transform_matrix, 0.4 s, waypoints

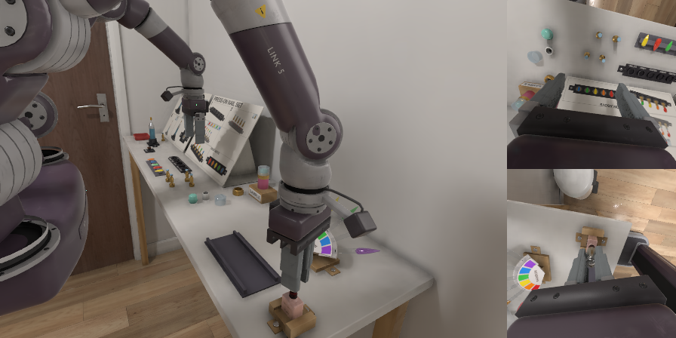R 419 -307 936, 0 0 -100, -94 -34 0, 17. L 472 306 1016, 0 0 -100, 0 100 0, 94. Base. Camera 178 -574 1231, 48 81 -33, 86 -50 4
right matrix: 0.337 -0.941 0.002 0.419 -0.941 -0.337 -0.003 -0.307 0.003 -0.001 -1.000 0.936; gripper: 0.017
left matrix: -1.000 0.000 -0.002 0.472 0.000 1.000 0.000 0.306 0.002 0.000 -1.000 1.016; gripper: 0.094
base: 0.000 0.000 0.000

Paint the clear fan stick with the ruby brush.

right matrix: 0.338 -0.941 -0.003 0.419 -0.941 -0.338 0.004 -0.307 -0.004 0.002 -1.000 0.932; gripper: 0.012
left matrix: -1.000 0.000 -0.001 0.472 0.000 1.000 0.000 0.307 0.001 0.000 -1.000 1.016
base: 0.000 0.000 0.001
